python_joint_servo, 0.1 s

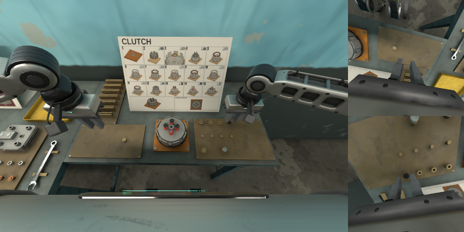R joints 63 57 -83 113 70 -82 57, 380 -236 46, 0 0 -100, 2 100 0, 24. L joints 64 71 -72 135 80 -92 62, 306 250 133, 0 0 -100, 1 100 0, 22. Torso joints 439. Base. Head 0 57. Camera 110 0 490, 54 0 -84, 0 -100 0
right.servo_j([1.094, 1.000, -1.445, 1.977, 1.226, -1.424, 1.003])
right.gripper.move(0.024)
left.servo_j([1.121, 1.232, -1.256, 2.358, 1.388, -1.598, 1.088])
left.gripper.move(0.022)
torso.move(0.439)
base.move(0.000, 0.000, 0.000)
head.move(-0.002, 1.000)

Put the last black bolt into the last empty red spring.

right.servo_j([1.073, 0.992, -1.454, 1.960, 1.204, -1.401, 1.000])
head.move(0.000, 0.998)
